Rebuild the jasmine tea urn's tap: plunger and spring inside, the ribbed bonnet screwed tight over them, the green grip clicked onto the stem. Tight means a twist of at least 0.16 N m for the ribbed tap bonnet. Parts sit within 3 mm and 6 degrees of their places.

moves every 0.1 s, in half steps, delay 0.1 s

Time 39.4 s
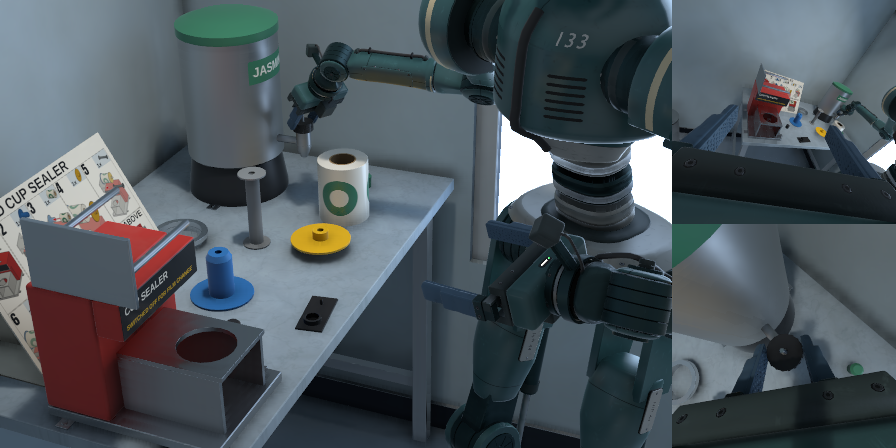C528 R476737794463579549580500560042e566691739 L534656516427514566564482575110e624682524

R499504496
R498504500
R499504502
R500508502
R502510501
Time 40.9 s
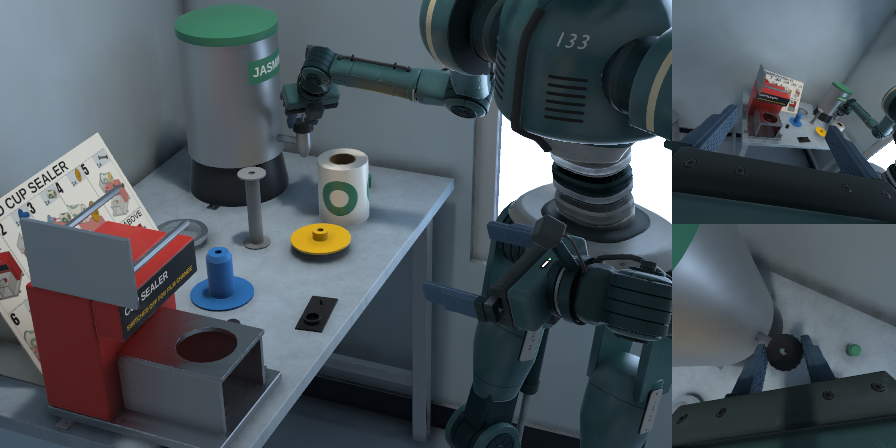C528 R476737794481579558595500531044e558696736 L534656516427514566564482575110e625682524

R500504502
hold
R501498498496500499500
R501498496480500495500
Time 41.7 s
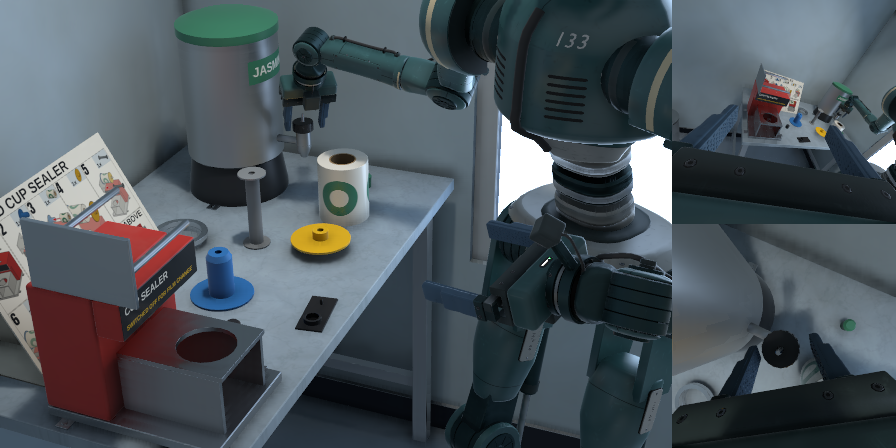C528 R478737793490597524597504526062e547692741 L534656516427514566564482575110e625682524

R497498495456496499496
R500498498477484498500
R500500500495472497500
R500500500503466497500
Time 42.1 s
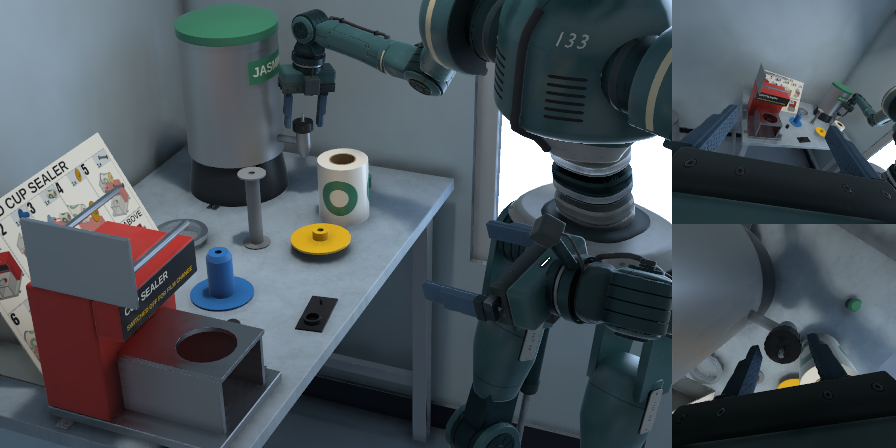C528 R477737792491600502593508535058e541687744 L534656516427514566564482575110e625682524

R500500500503468497500
R500500500502478500500
R500500500502492500500
hold
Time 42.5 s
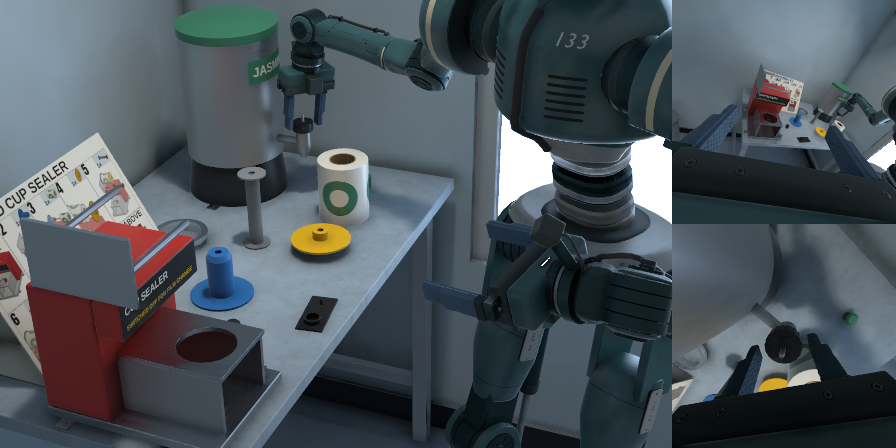C528 R477737792492600502586506550058e541686745 L534656516427514566564482575110e625682524

hold
R499500504
R498500507500500500474
R497500505
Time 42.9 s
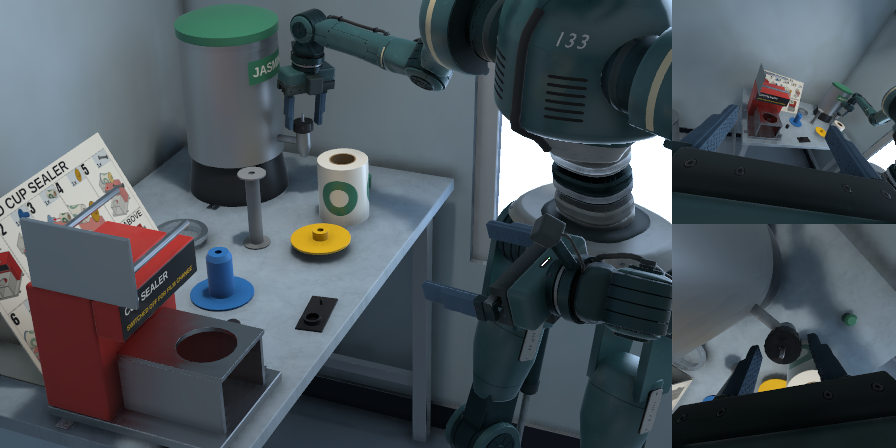C528 R477737793492600503587506550058e541686745 L534656516427514566564482575110e625682524

hold
R500500500
hold
hold
R500500500500506500500
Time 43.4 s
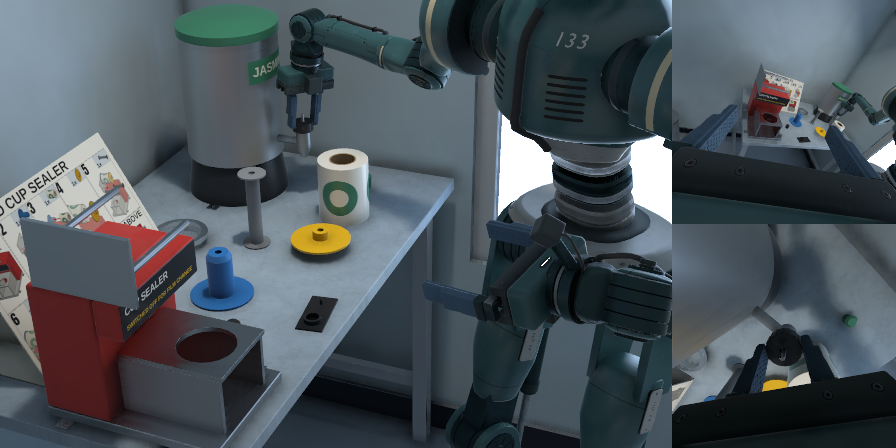C528 R477737793492600503587506550042e541685745 L534656516427514566564482575110e625682524

R500500500497532503500
R500500502495562503500
R500500500491586506500
R500500500488602509500
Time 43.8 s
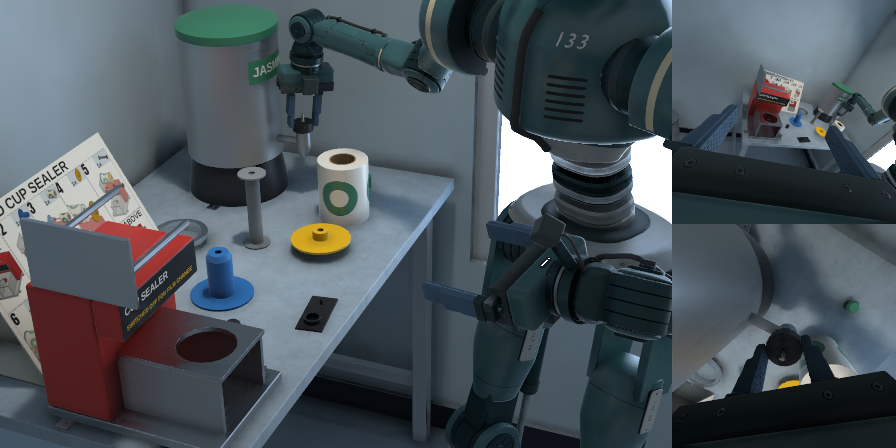C528 R477737793492600504597506522042e540686744 L534656516427514566564482575110e625682524

R500502500486610510500e483526475
R500502500487610507500
R500502500487610505500
R500504502486610501500
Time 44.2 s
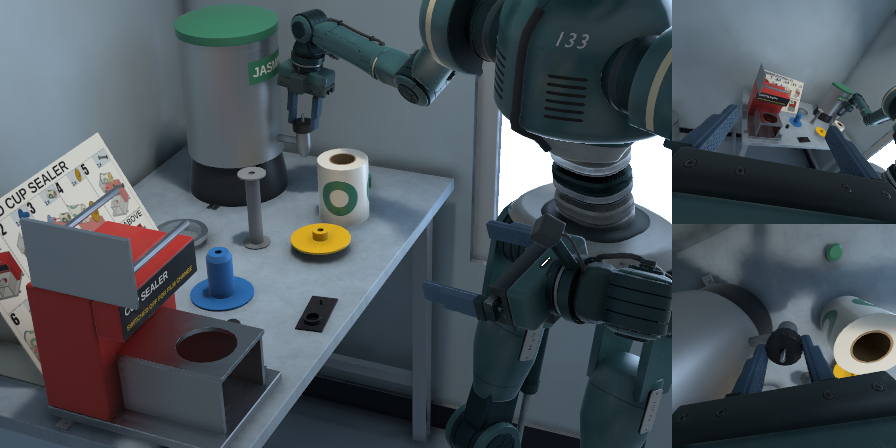C528 R477737793491600503584510446042e536691740 L534656516427514566564482575110e625681524

R500504502486612495500
R500504500487610489500
R498504500489610490500e455498485
R498504500493610496500
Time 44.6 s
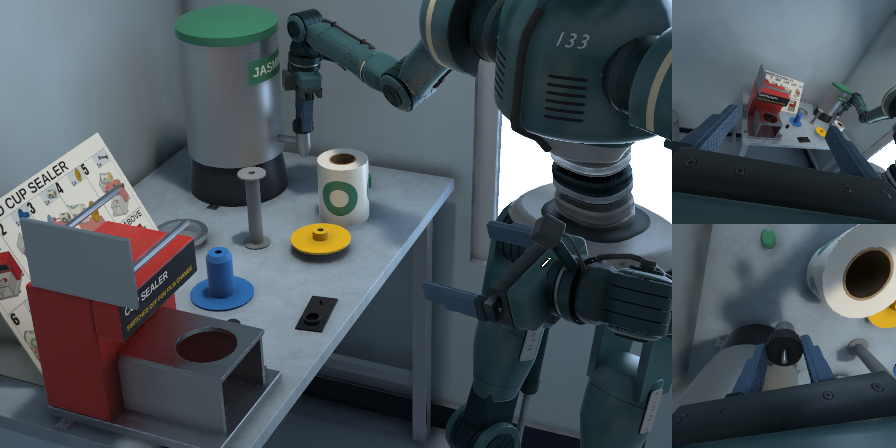C528 R477737793497600501509502400042e528692736 L534656516427514566564482575110e625682524

R499504502493610498500
R499506502494610500500
R499506502495612503500
R499506502494610508500
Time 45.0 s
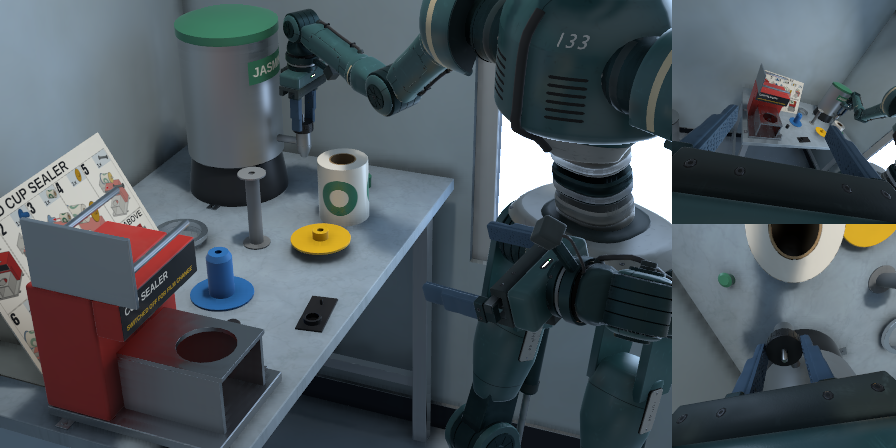C528 R477737793499600502443501418041e523693733 L534656516427514566564482575110e625682524

R499508502493612514500
R501508504494610518500
R501510504491610515500
R503512503488610511500
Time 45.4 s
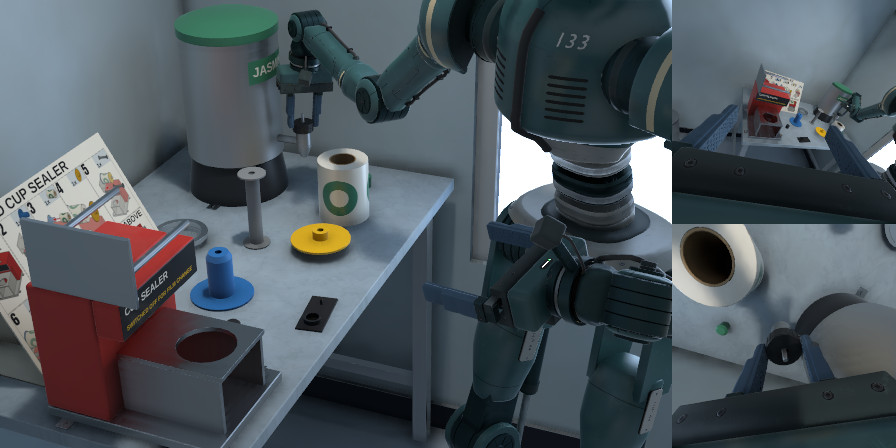C528 R477736793492600504401493484042e518695727 L534656516427514566564482575110e625682524

R502512501490598509500
R502512501491580506500
R502514501495548503500
hold
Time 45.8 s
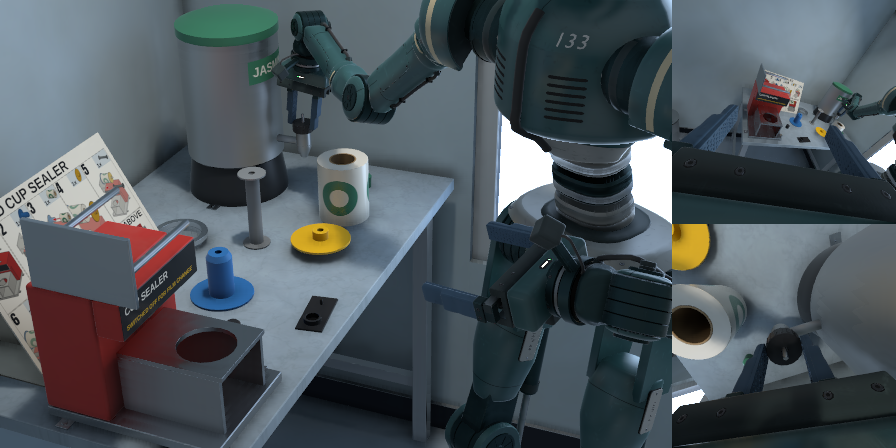C528 R477736793490599503413490548042e512694723 L534656516427514566564482575110e625682524

hold
hold
R505514503500500500516
hold
hold
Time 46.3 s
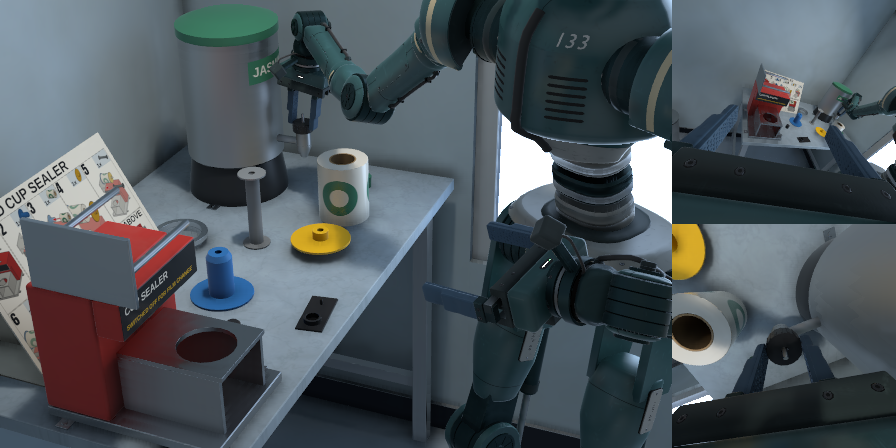C528 R477736793490599503415490551042e511694723 L534656516427514566564482575110e625682524

hold
R498496500502498501500
hold
R498500500502482500500
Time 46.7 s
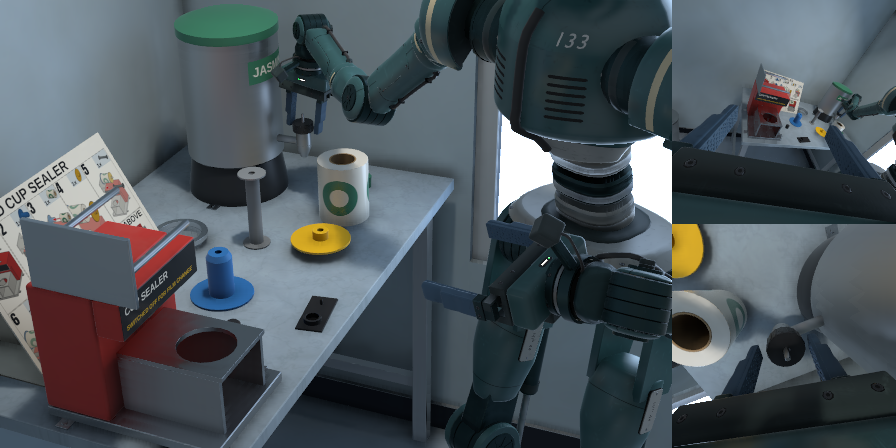C528 R477738793490599503414490551058e512694723 L534656516427514566564482575110e624682524

R498498500506454499500
R498498500510424498500
R500498500512404497500
R500498500509394494500
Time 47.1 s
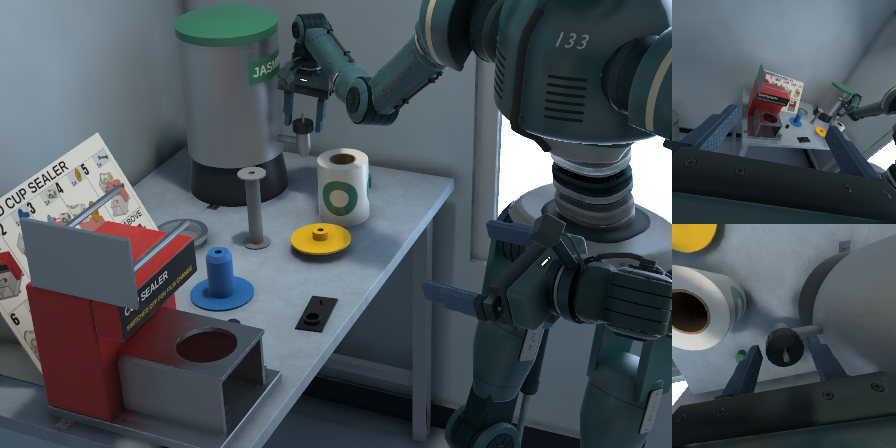C528 R477737793490599504403489522058e514695724 L534656516427514566564482575110e624682524

R500500500505390488500
R498500500505390486500
R498498500503390489500
R500498500505390495500
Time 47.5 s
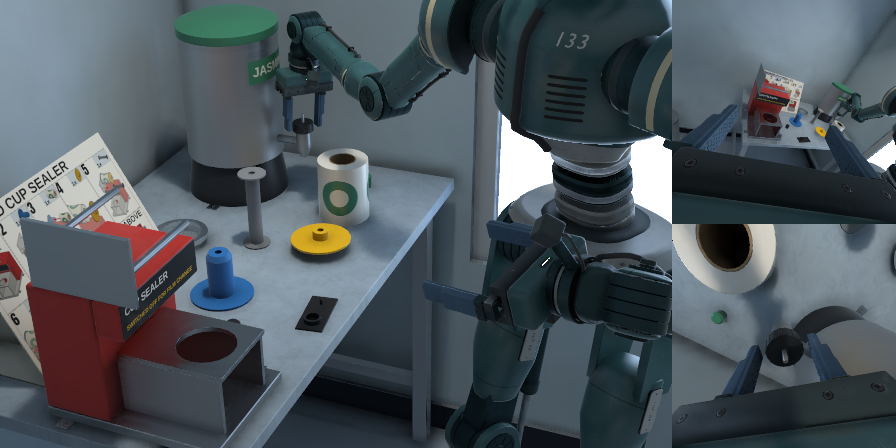C528 R477737793495600501416497446058e520694730 L534656516427514566564482575110e624682524

R500498500504390499500
R500500500504390499500
R500498500504390501500
R500500500507390504500
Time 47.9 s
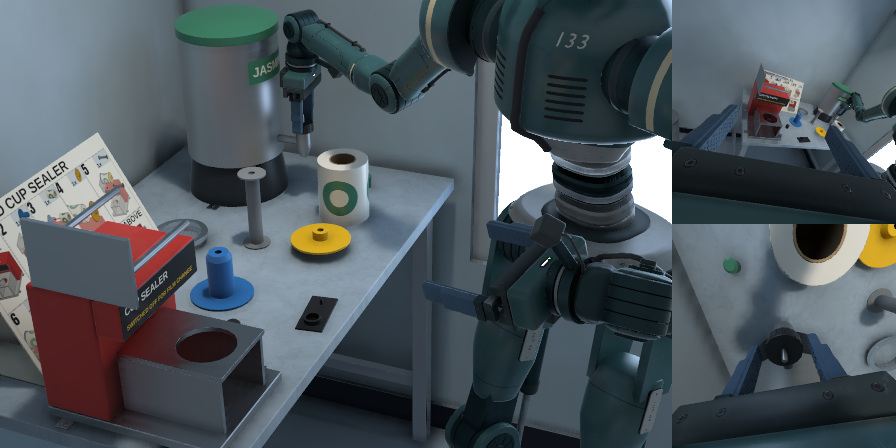C528 R477737793498600501490501401058e527692736 L534656516427514566564482575110e624682524

R500500502511390510500e536508505
R500498502513390511500
R500498500512390507500
R500498500513392501500
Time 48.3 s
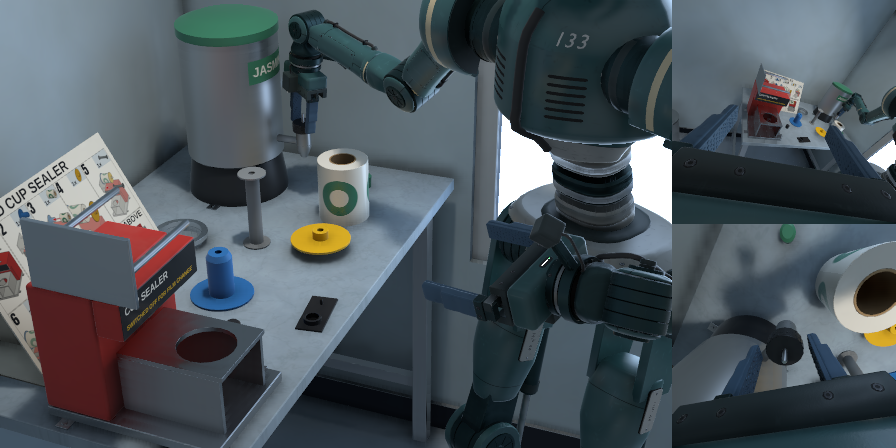C528 R477737793491600503564508424058e534692738 L534656516427514566564482575110e624682524

R498500500514390499500
R498500500512398499500
R500500500510412498500
R500500500508436498474
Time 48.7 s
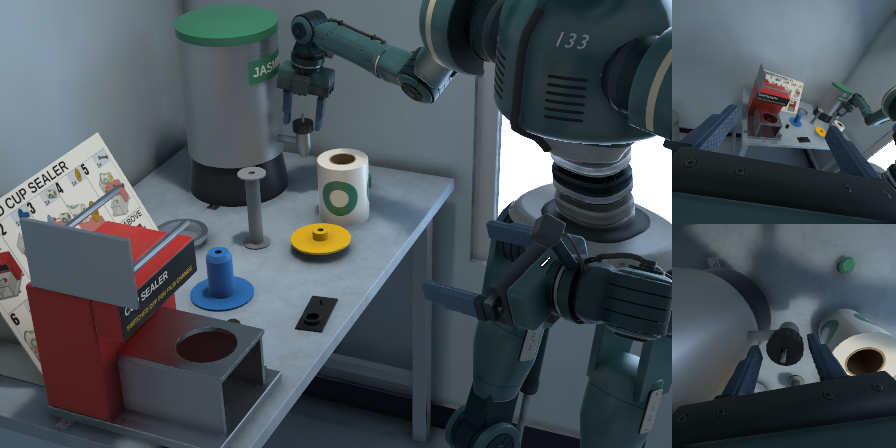C528 R477737793490599503599511490058e539688742 L534656516427514566564482575110e625682524

R500500500504470499500
hold
R500498500500500500500
hold
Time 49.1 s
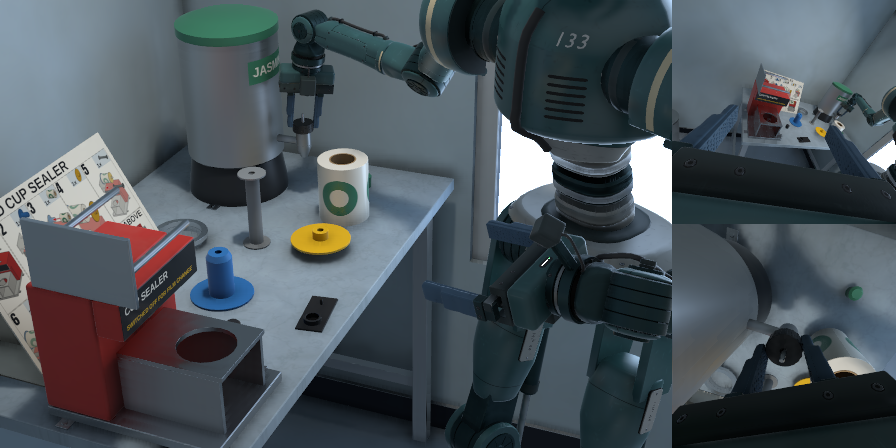C528 R477737793490599503599509511043e540688743 L534656516427514566564482575110e624682524

hold
R498498500498516500500
R498500500495546503500
R500500500491576504500e485518481
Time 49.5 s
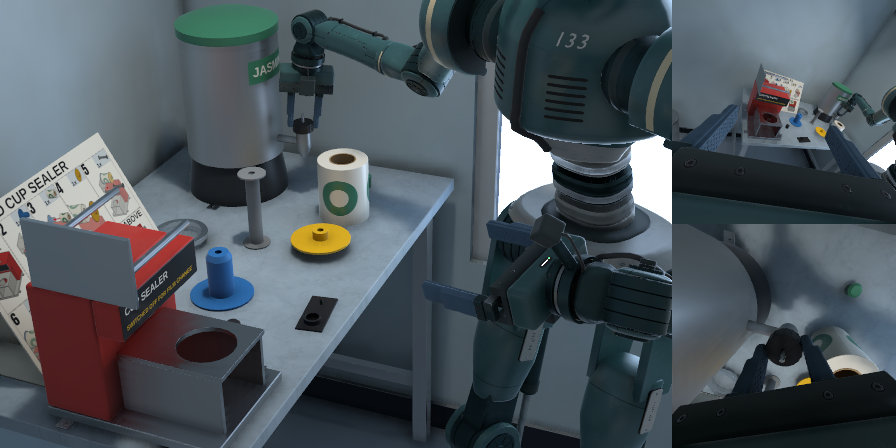C528 R477737793491600503600509503042e540688743 L534656516427514566564482575110e624682524

R500500500489598505500
R498500500487608505500
R498500500486610503500
R498502500487610499500
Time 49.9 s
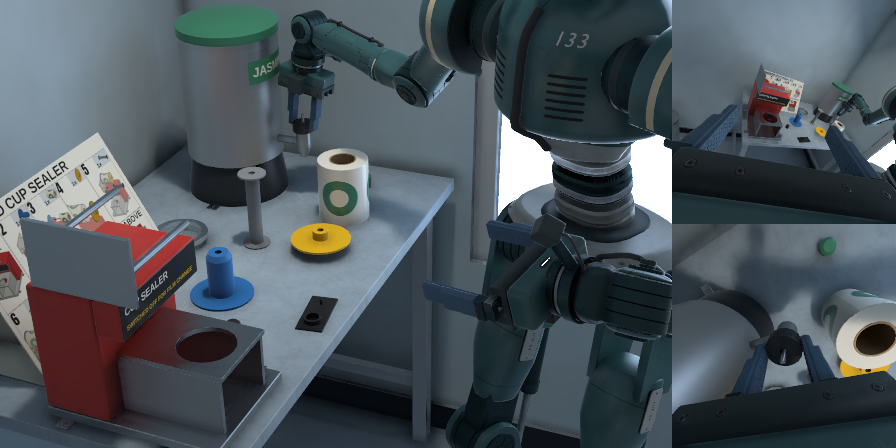C528 R477737793491600503571509430042e534692738 L534656516427514566564482575110e625681524

R498502500487610491500
R498502500487612491500
R496502501490612494500
R496502501493612498500
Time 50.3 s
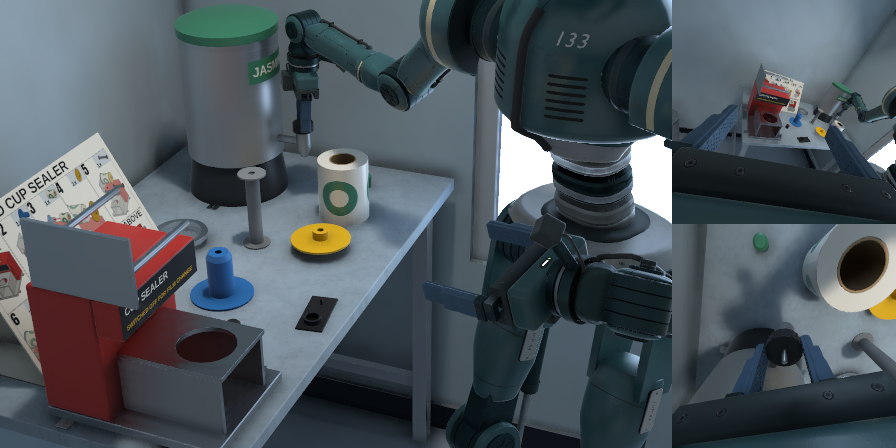C528 R477737793497600501509502400042e529692736 L534656516427514566564482575110e625681524

R496502501494612500500e466506478
R496504501495610503500
R496504501495612505500
R499504502494612510500
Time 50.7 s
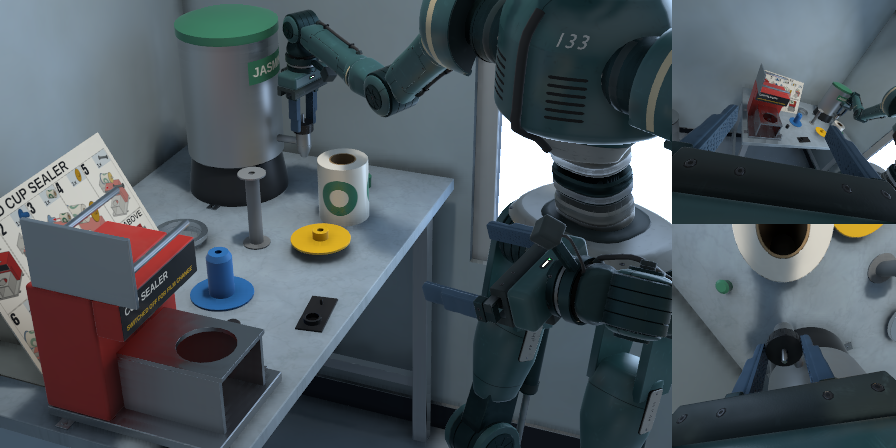C528 R477737793498600502435500424042e522693732 L534656516427514566564482575110e624682524

R499504502496612516500
R499504502494612518500
R499502502493612514500
R500502502490604509500
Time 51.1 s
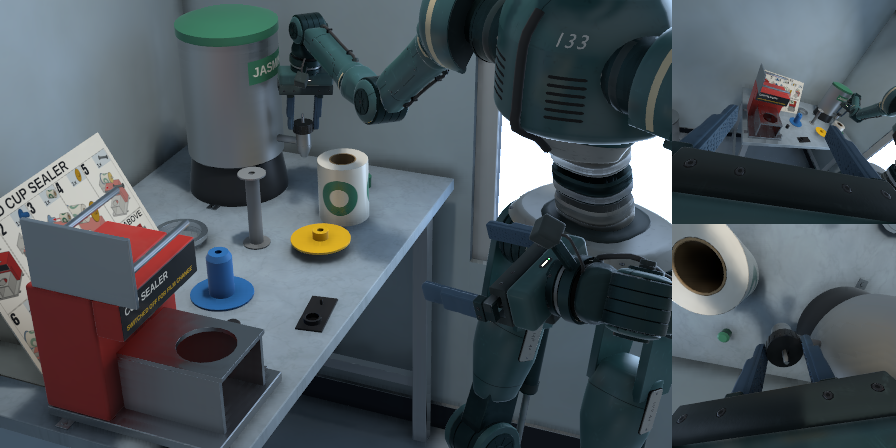C528 R477737793492600503400492495043e517695726 L534656516427514566564482575110e624682524

R500502502489590507500
R500502502493564506500
hold
R502502501500508502500
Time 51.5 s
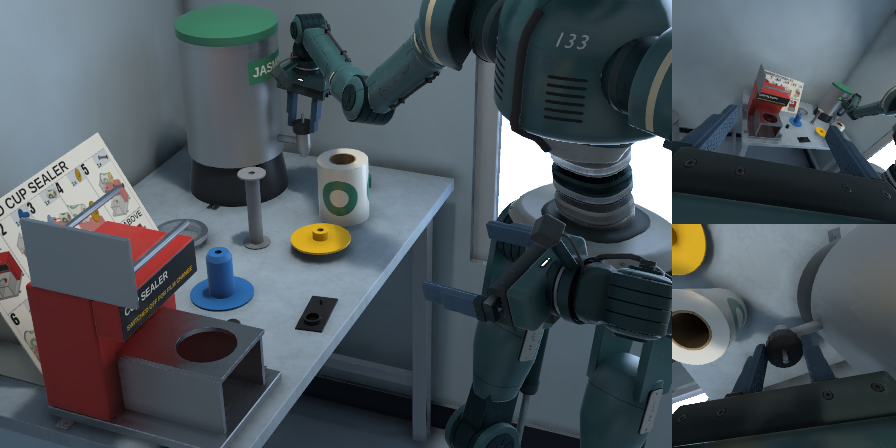C528 R476737793491600503414490550042e511694723 L534656516427514566564482575110e624682524

hold
hold
R502502501500498502516
hold
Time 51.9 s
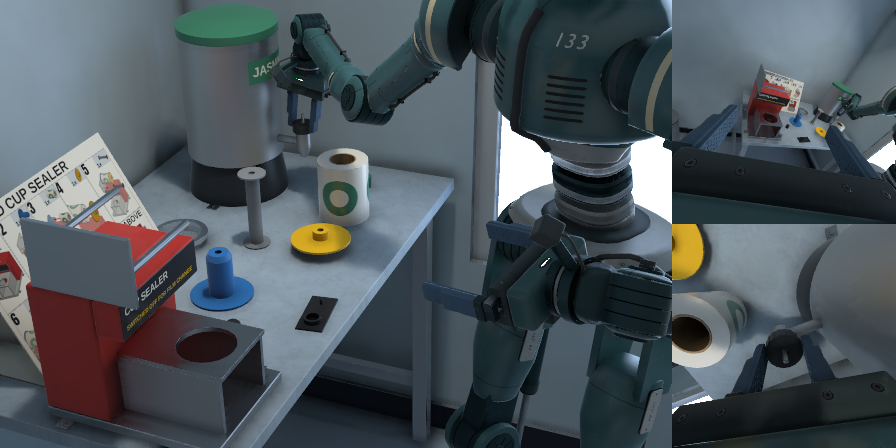C528 R476737793491600503414490551042e511694723 L534656516427514566564482575110e624682524

hold
hold
hold
hold
R498500500502484500500
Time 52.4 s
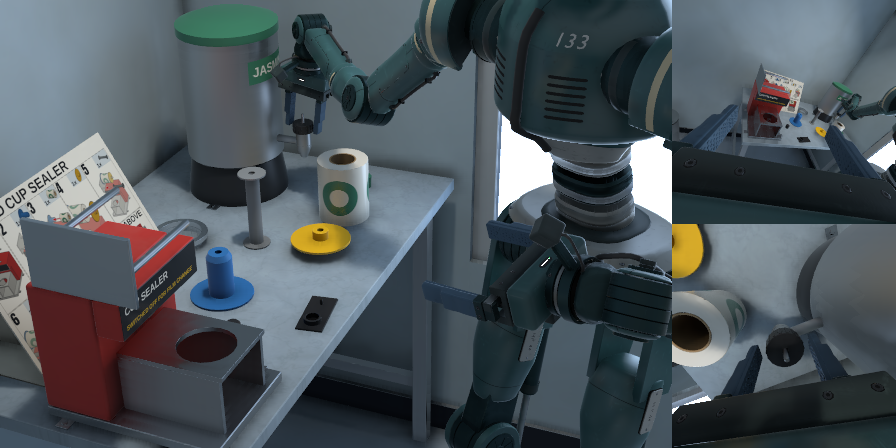C528 R477738793490599503414490550058e511695723 L534656516427514566564482575110e624682524

R498500500506454499500
R500500500510424498500
R500500500512404497500
R498498500509394494500
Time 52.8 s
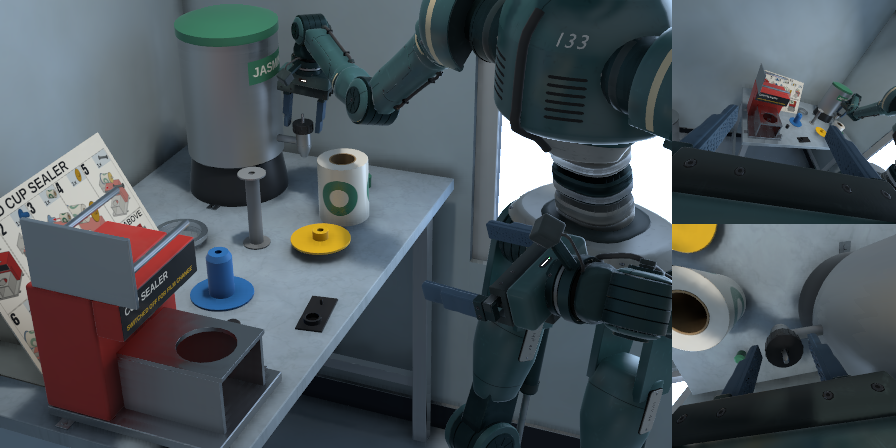C528 R477738793490599504401489513058e516696725 L534656516427514566564482575110e624682524

R500498500505390488500
R500498500505390486500
R500500500503390489500
R500500500505390495500
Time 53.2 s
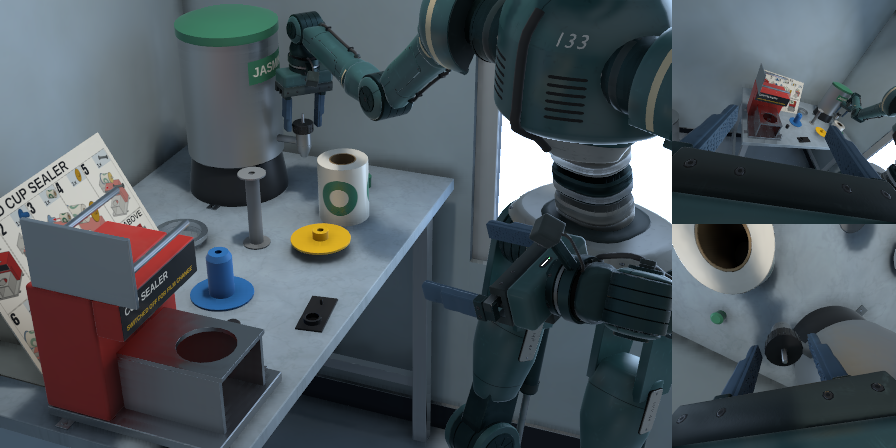C528 R476737793495600501416497447058e520694730 L534656516427514566564482575110e624682524

R498498500504390499500
R500498500504390501500
R500498500504390501500
R500500502507388504500
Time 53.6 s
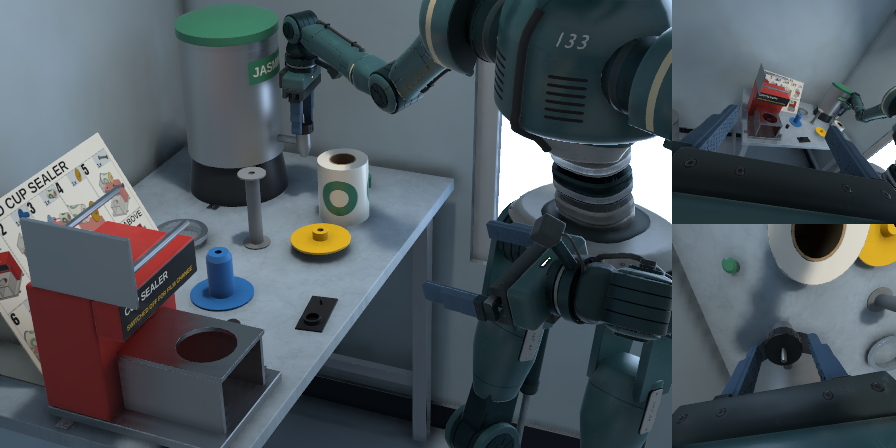C528 R476737793498600501479500402058e525692735 L534656516427514566564482575110e624682524

R500498502511390510500
R500498500513390511500e539508507
R500498500514390507500
R498500500515390502500
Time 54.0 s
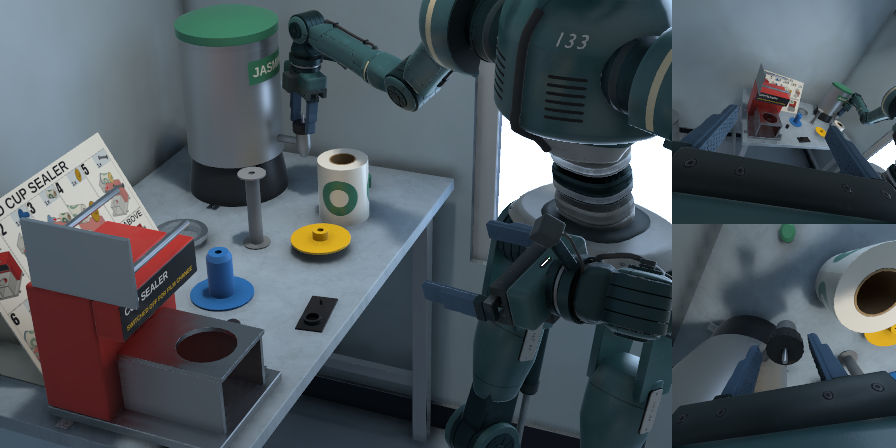C528 R477738793492600503556507418058e533692737 L534656516427514566564482575110e624682524

R500500500514392499500
R500500500512398497500
R498498500510410498500
R500500500508436498473
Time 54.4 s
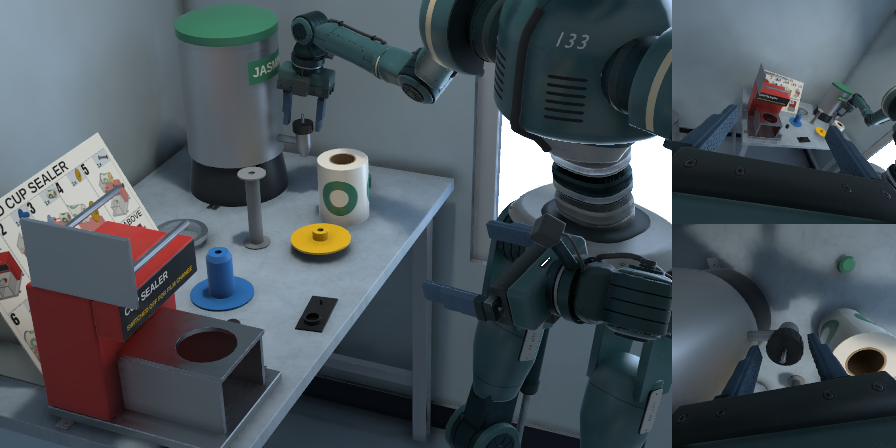C528 R477738793490599504598511482058e538690741 L534656516427514566564482575110e624682524

R500500500504470499500
R500500500
hold
hold
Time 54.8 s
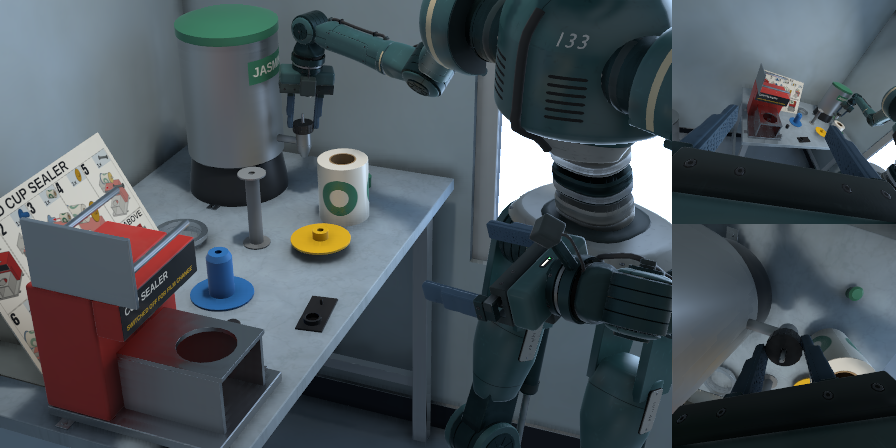C528 R477738793490599503599509511043e540688743 L534656516427514566564482575110e624682524

hold
R498498500498518500500
R498500500495548503500
R498500500491576504500e483518482
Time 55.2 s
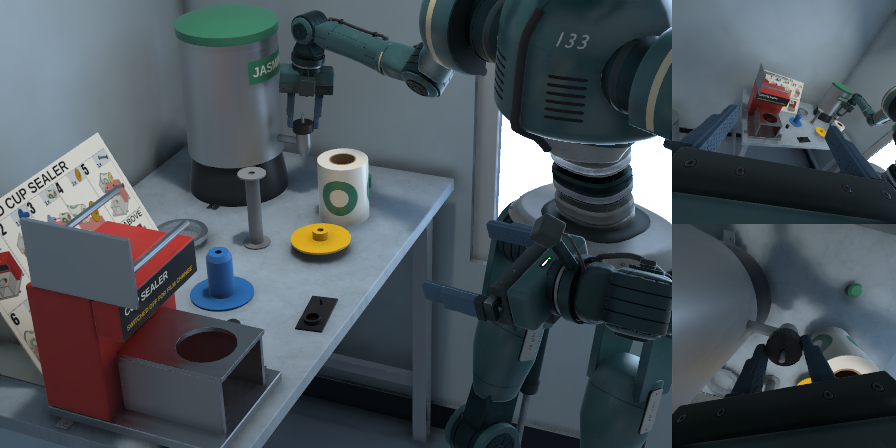C528 R477738793491599503600509503043e540688743 L534656516427514566564482575110e624682524

R498500500489596505500
R498500500487608505500
R498500500486612503500
R496502501487612499500
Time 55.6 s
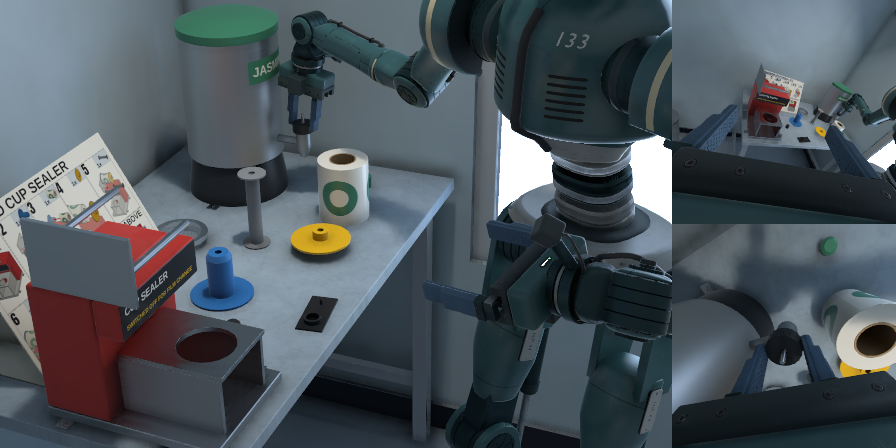C528 R477738793491599503578509438043e536691739 L534656516427514566564482575110e625682524

R496502501487612491500
R496502501487612491500
R496502501490612494500
R496500501494612500500
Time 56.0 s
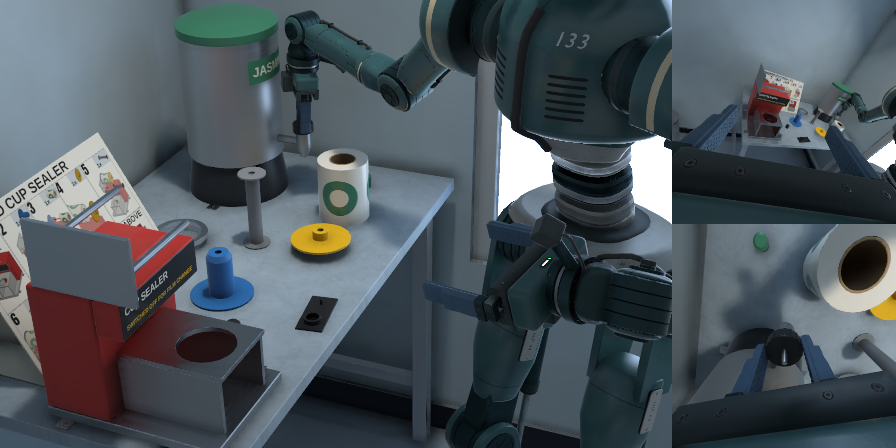C528 R477738793498600501509502400043e529692736 L534656516427514566564482575110e625682524

R496500501494612501500e466506478
R496500501495614503500
R496502501495614505500
R496502501494612510500
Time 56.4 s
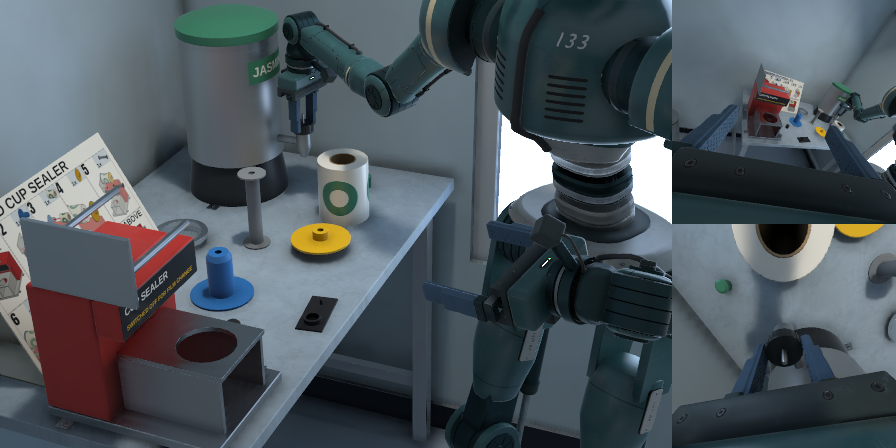C528 R477738793499600502435500424043e522693732 L534656516427514566564482575110e625682524

R496502501494612516500
R499502502494612518500
R498504500491612515500
R498504500490606509500
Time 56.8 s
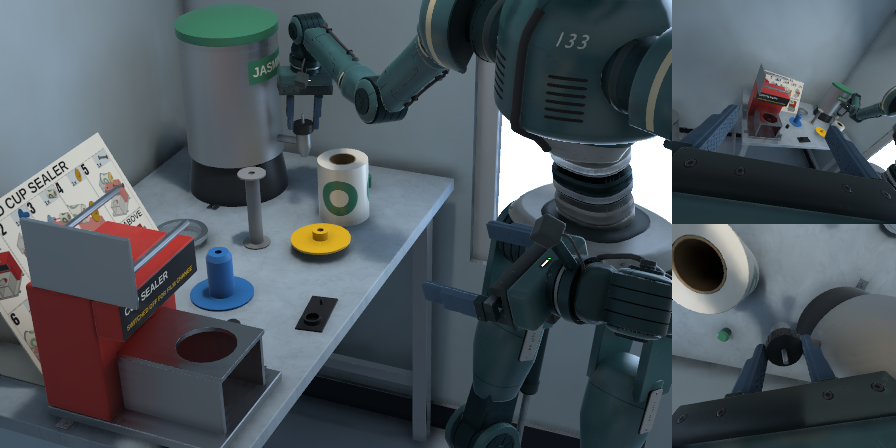C528 R477738793492600504400492494043e517695727 L534656516427514566564482575110e625682524

R498504500489592507500
R500504500493566506500
R500504500497532505500
hold
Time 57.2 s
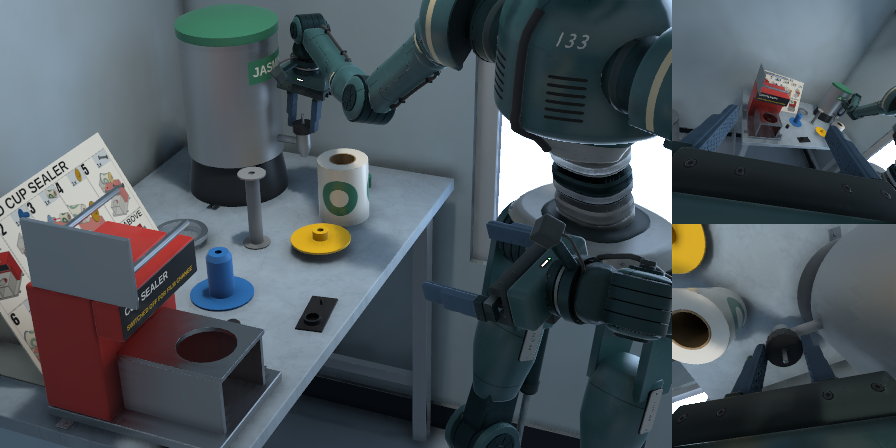C528 R477737793491600503414491549043e512694723 L534656516427514566564482575110e625682524

hold
R500504500500500502515
hold
R500502500
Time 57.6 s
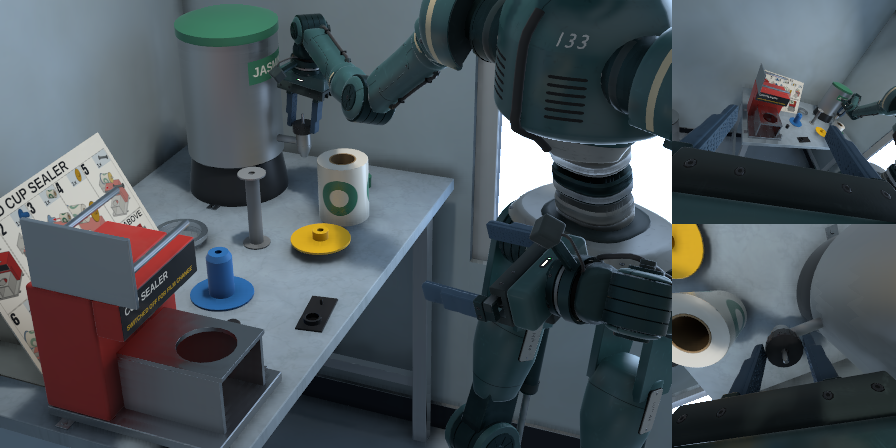C528 R477738793491600503414490551056e511694723 L534656516427514566564482575110e624682524

hold
R500500500500494502500
R500500500504468499500
R500500500508438498500
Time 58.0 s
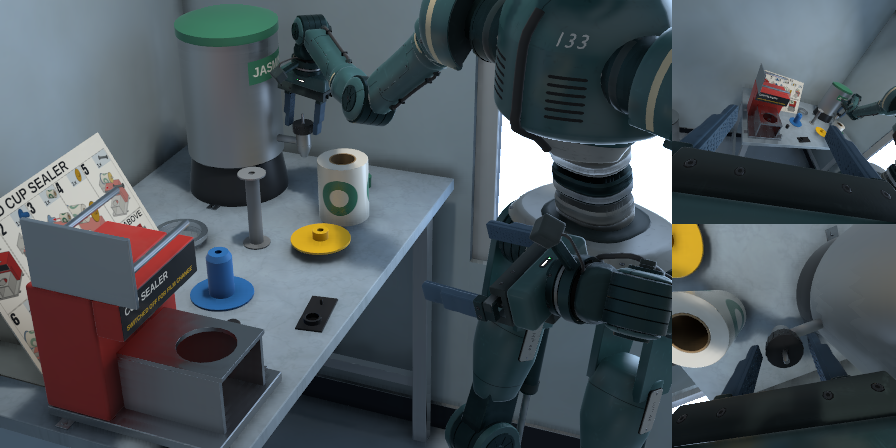C528 R476738793490599503410489543058e512695723 L534656516427514566564482575110e624682524

R500498502510412498500
R500498502511398495500
R500500500508392490500
R500500498505390486500
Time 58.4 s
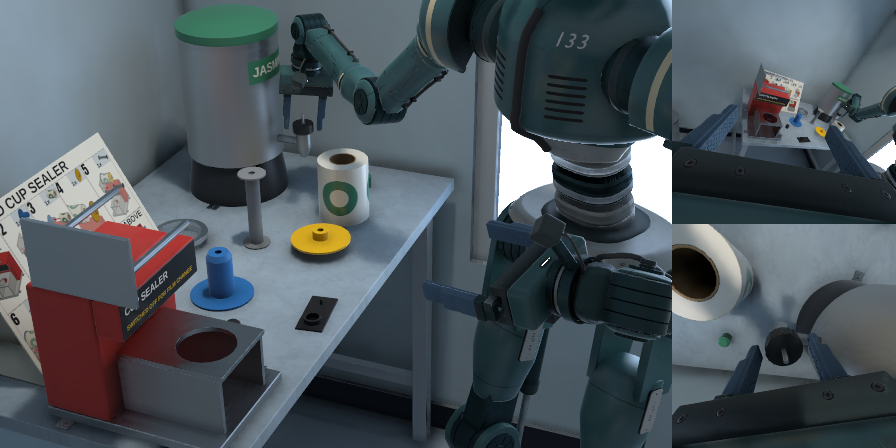C528 R477738793491600503402492484058e517696726 L534656516427514566564482575110e624682524

R498498500503390489500
R500498500504390493500
R500500500503390497500
R500498500504390499500
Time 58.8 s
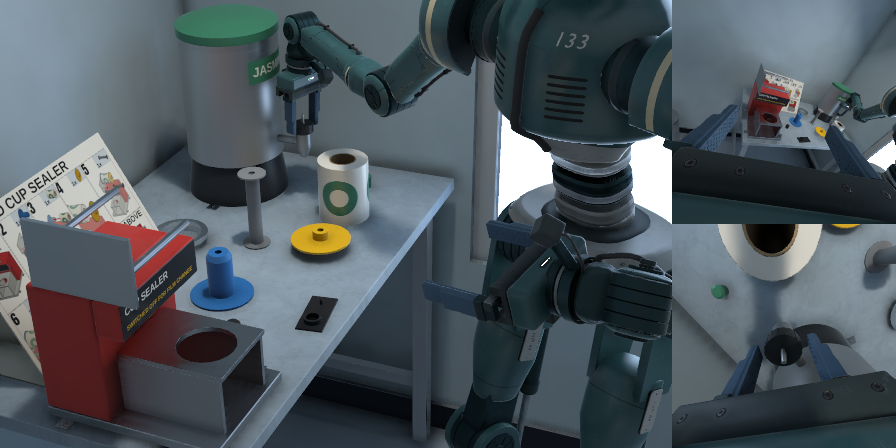C528 R477738793498600501443499418058e522693732 L534656516427514566564482575110e624682524

R499498502504390501500
R498498500507390502500
R500500500510390506500
R502500500513390511500
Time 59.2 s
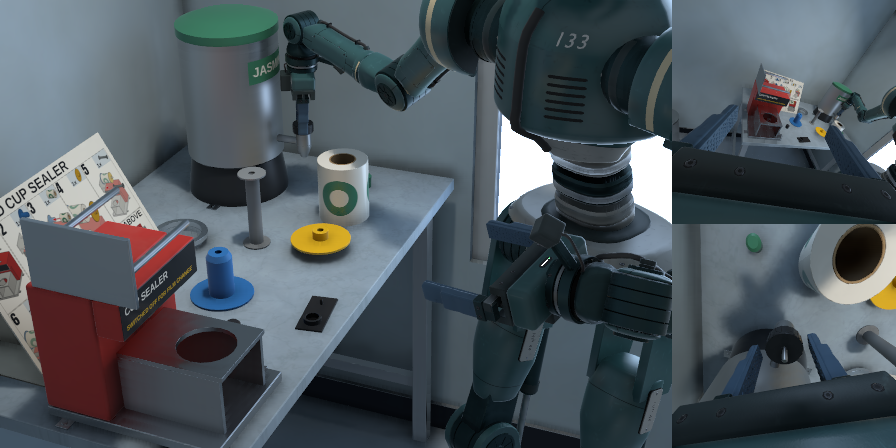C528 R476738793497600502520502402058e527691736 L534656516427514566564482575110e624682524

R500498502513390509500e537504507
R500498502514390505500
R498498500512390499500
R500500500512394497500
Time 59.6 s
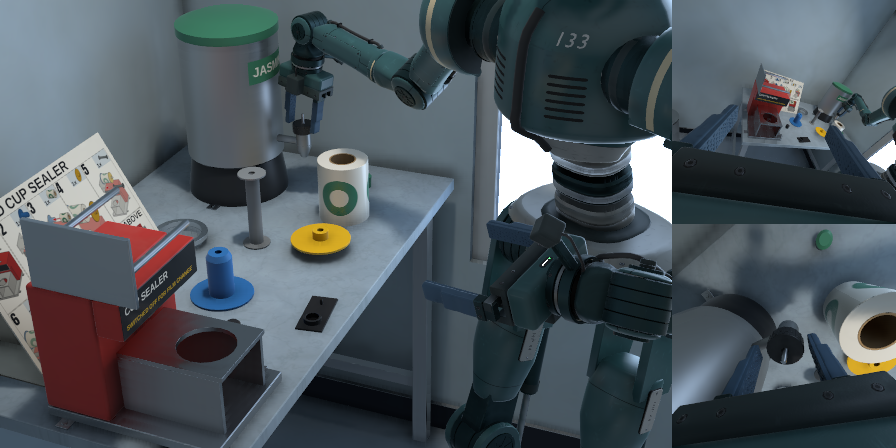C528 R477738793490599504584511447058e535692738 L534656516427514566564482575110e625682524

R498498500512404497500
R500500500510420498474
R500500500506454499500
R500500500502484500500
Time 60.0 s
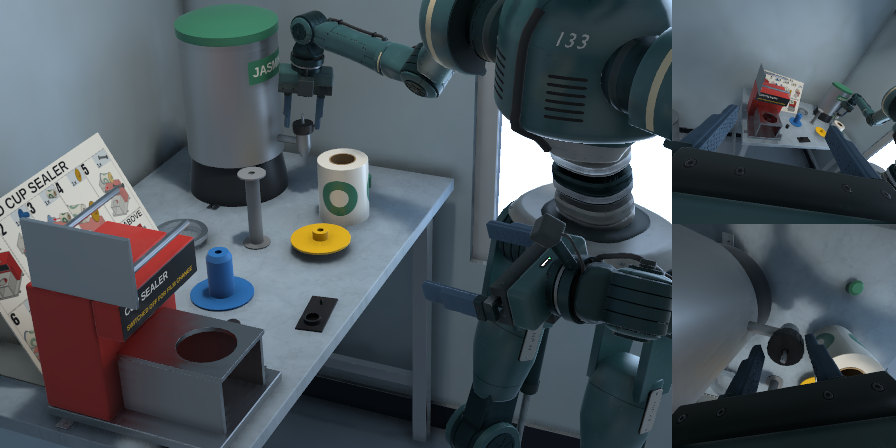C528 R476738793490599503599509508048e539688742 L534656516427514566564482575110e625682524

hold
R498500500499506502500
R498500500497532503500
R498500500493562504500
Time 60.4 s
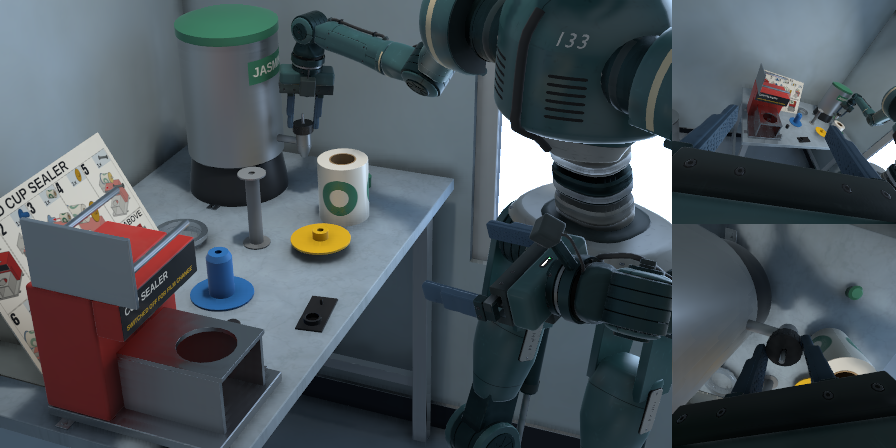C528 R477738793490599503599509508043e540688743 L534656516427514566564482575110e625682524

R498500499489588505500
R498502499487604505500e477522475
R498502499487612505500
R496502501486612501500
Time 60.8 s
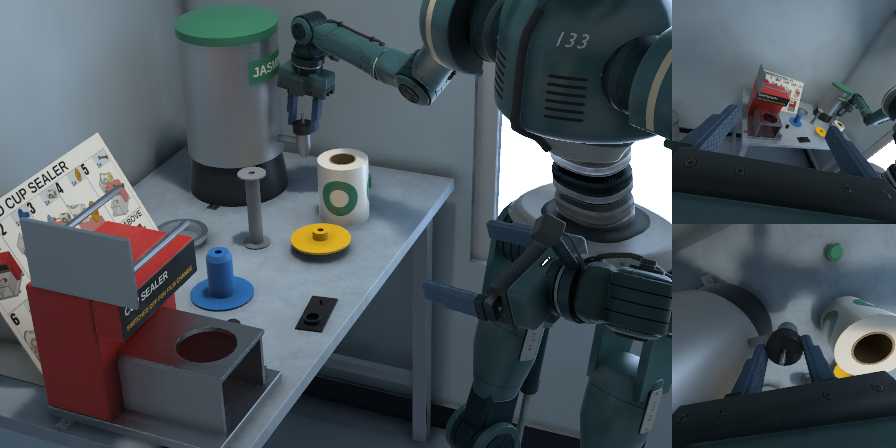C528 R477738793491600503584510446043e537691740 L534656516427514566564482575110e625681524

R496502501486612495500
R496504499487612489500
R496502499490612492500
R496502499491612498500
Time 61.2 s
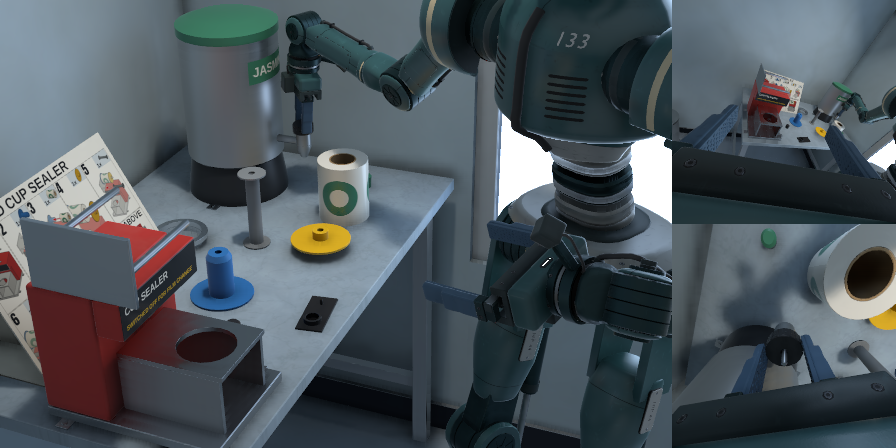C528 R477738793498600502519502402043e529692737 L534656516427514566564482575110e625681524

R496502501494614501500
R496502501494612501500
R496502501495612503500
R496502501494612508500e468508473
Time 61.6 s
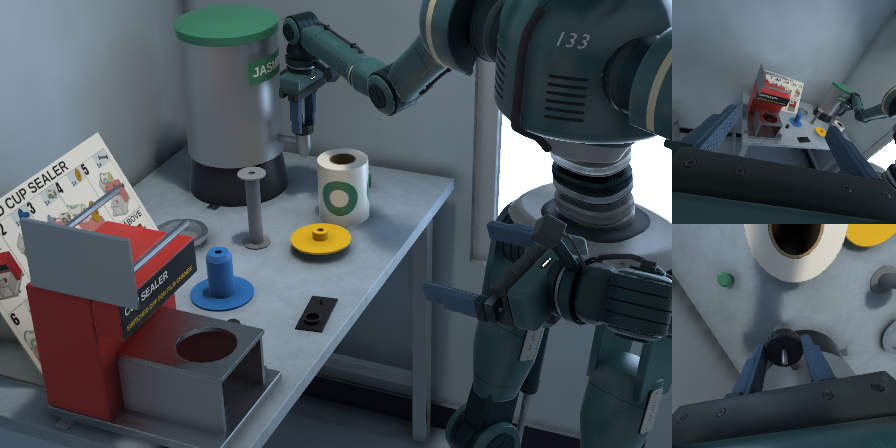C528 R477738793499600502443501418043e524693733 L534656516427514566564482575110e625681524

R496502501495614514500
R496502501494614518500
R498502500494612516500
R498504500490610511500
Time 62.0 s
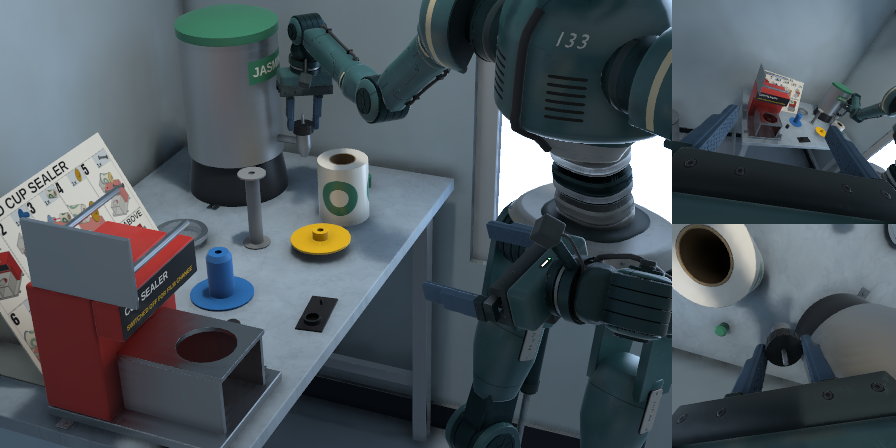C528 R477738793492600503402493484043e518695727 L534656516427514566564482575110e625682524

R498504500488600509500
R500504500489580507500
R500504500495548505500
hold
